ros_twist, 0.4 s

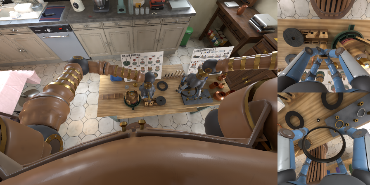R 421 -464 1021, 0 0 -100, -96 -27 0, 140, tips 0 -79 180, 79 0 179, 0 80 179, -80 0 179. L 433 -113 935, 0 0 -100, -71 71 0, 6, tips 0 13 177, 11 3 175, -2 -13 177, -13 -3 177. Base. Camera 97 -11 1742, 42 -4 -91, -11 -99 0

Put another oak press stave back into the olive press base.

right_twist: {linear: {x: 0.000, y: 0.000, z: 0.000}, angular: {x: 0.00, y: 0.00, z: 0.00}}
right_gripper: {position: 0.125}
right_thumb: {thumb_x: 0.000, thumb_y: 0.000, thumb_z: 0.000}
right_index: {index_x: 0.000, index_y: 0.000, index_z: 0.000}
right_middle: {middle_x: 0.000, middle_y: 0.000, middle_z: 0.000}
right_ring: {ring_x: 0.000, ring_y: 0.002, ring_z: 0.000}
left_twist: {linear: {x: 0.059, y: 0.079, z: 0.196}, angular: {x: -0.11, y: 0.22, z: 0.00}}
left_gripper: {position: 0.000}
left_thumb: {thumb_x: -0.003, thumb_y: 0.000, thumb_z: 0.000}
left_index: {index_x: 0.000, index_y: -0.005, index_z: 0.000}
left_middle: {middle_x: 0.000, middle_y: 0.000, middle_z: 0.000}
left_ring: {ring_x: 0.000, ring_y: 0.003, ring_z: 0.000}
cmd_vel: {linear: {x: 0.000, y: 0.000}, angular: {z: 0.000}}
